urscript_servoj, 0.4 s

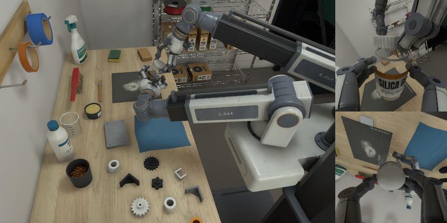R joints -56 101 254 12 -76 -143, 433 493 237, 6 45 -89, -94 -28 -21, 52, tips 0 -36 145, 12 33 146, -12 33 146. L joints 69 73 50 89 -86 -43, 443 517 184, 95 -30 -4, -29 -85 -44, 63, tips 0 41 145, 12 -40 146, -12 -40 147. Torso joints 702. Camera -424 639 817, 69 -15 -70, -18 -98 4
servoj([-0.9838, 1.7546, 0.254, 0.2047, -1.3265, -2.4963]) # right
rq_move(150) # right
set_thumb([0.000, -0.036, 0.145]) # right
set_index([0.012, 0.033, 0.146]) # right
set_middle([-0.012, 0.033, 0.146]) # right
servoj([1.2060, 1.2741, 0.050, 1.5491, -1.5048, -0.7497]) # left
rq_move(128) # left
set_thumb([0.000, 0.041, 0.145]) # left
set_index([0.012, -0.040, 0.146]) # left
set_middle([-0.012, -0.040, 0.147]) # left
set_torso([0.702])

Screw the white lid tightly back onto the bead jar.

servoj([-1.0455, 1.7535, 0.245, -0.0007, -1.2788, -2.3866]) # right
rq_move(181) # right
set_thumb([0.000, -0.008, 0.137]) # right
set_index([0.012, 0.010, 0.140]) # right
set_middle([-0.012, 0.011, 0.140]) # right
servoj([1.2042, 1.2746, 0.049, 1.5485, -1.5012, -0.7497]) # left
rq_move(158) # left
set_thumb([0.000, 0.011, 0.138]) # left
set_index([0.012, -0.017, 0.143]) # left
set_middle([-0.012, -0.017, 0.143]) # left
